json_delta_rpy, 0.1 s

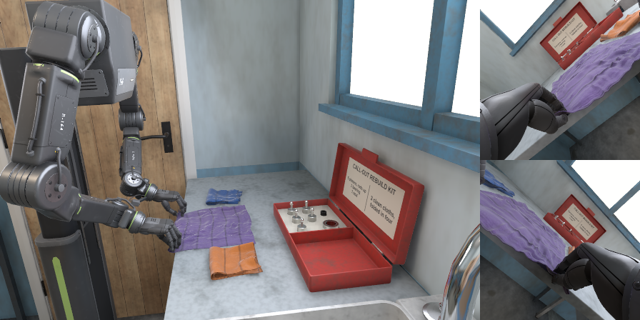R 206 -68 10, 38 0 -93, 93 1 38, 0, tips 12 35 105, 17 46 106, 4 47 106, -10 38 102, -23 40 92. L 205 136 9, 38 0 -93, -93 -1 -38, 0, tips 13 -36 102, 17 -48 105, 3 -47 104, -10 -44 102, -23 -46 92. Base. Camera 348 -926 514, 8 96 -28, 99 -9 -5

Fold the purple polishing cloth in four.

{"left": {"middle": {"middle_x": -0.5, "middle_y": 1.4, "middle_z": -0.1}}}
